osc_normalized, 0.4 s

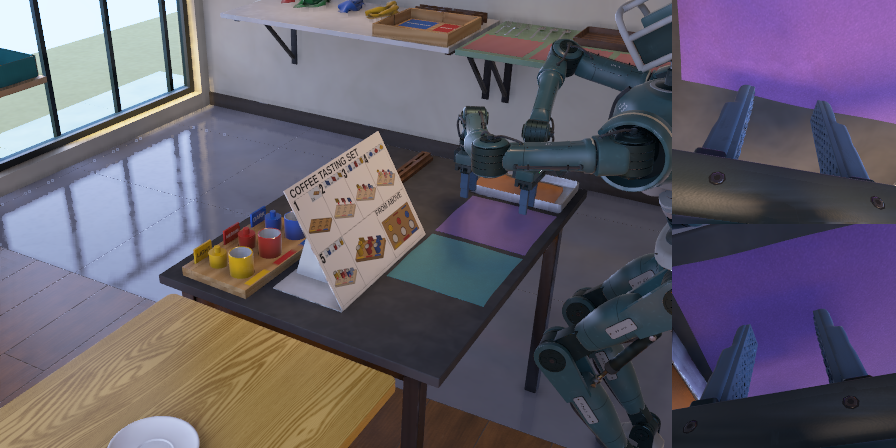R 312 105 64, 1 0 -100, -1 100 0, 46. L 482 100 66, -1 1 -100, -1 100 1, 46. Base. Camera -266 1959 1007, 47 -75 -47, -84 -54 0

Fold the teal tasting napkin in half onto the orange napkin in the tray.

[0.000, 0.000, 0.000, 0.000, 0.000, 0.000, 0.16, 0.000, 0.000, 0.000, 0.000, 0.000, 0.000, 0.16, -0.024, 0.361, 0.002]
